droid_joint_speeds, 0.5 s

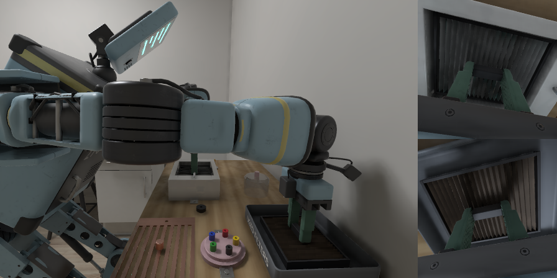R joints 125 36 -98 63 -85 85 -153, 650 -316 834, 0 0 -100, -1 -100 0, 39. L joints 137 13 -102 106 101 -78 89, 429 -7 866, 1 0 -100, -3 -100 0, 39. Torso joints 323. Base. Camera 424 -684 1093, 8 98 -18, 100 -8 2

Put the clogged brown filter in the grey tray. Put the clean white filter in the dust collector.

[0.01, 0.01, 0.01, 0.01, 0.01, 0.00, 0.00, 0.47, 0.01, 0.01, 0.01, 0.00, 0.01, -0.01, 0.00, 0.47, 0.000, 0.000, 0.000, 0.000]
